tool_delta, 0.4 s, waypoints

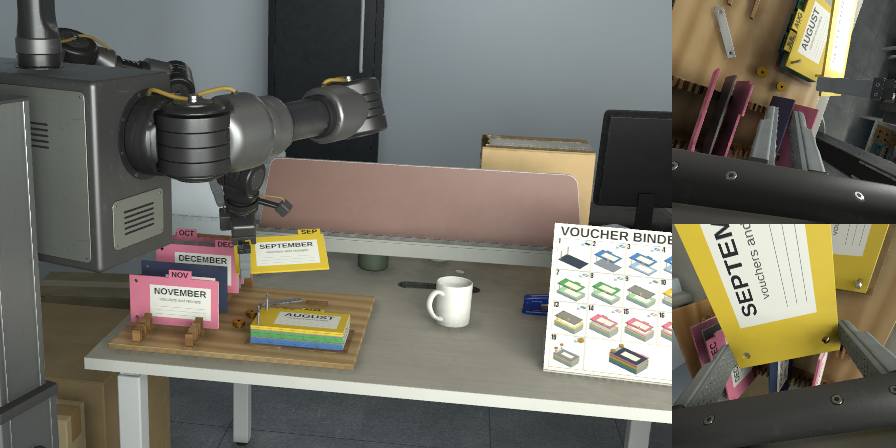R -173 553 1765, -2 90 44, 15 44 -89, 104. L -237 476 1900, 37 85 -37, -1 -39 -92, 14. Base. Camera 1489, 1 27 96, 100 -3 0

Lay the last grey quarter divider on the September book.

R531524516461501524491 L465458498531500527500 B500500500
